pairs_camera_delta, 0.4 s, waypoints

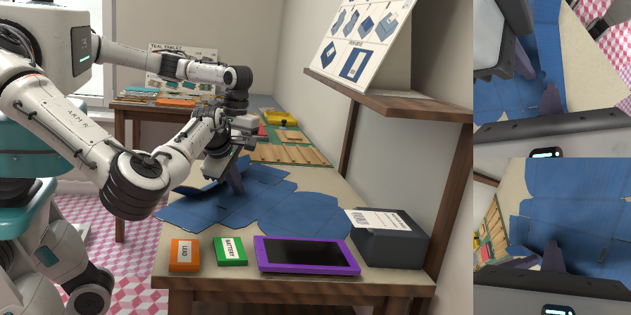R 4 80 1041, 25 61 75, -45 76 -47, 0. L -19 39 1092, -9 94 32, -86 -23 45, 0. Base. Camera 424, 9 -94 -32

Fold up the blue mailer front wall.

R: position x=-5 y=+14 z=+7 rotation rx=-0.7 ry=-1.1 rz=+1.7 grip=+1 | L: position x=+2 y=+19 z=+8 rotation rx=+0.4 ry=-0.9 rz=-0.3 | base forward=+0 left=+0 turn_left=+0.0
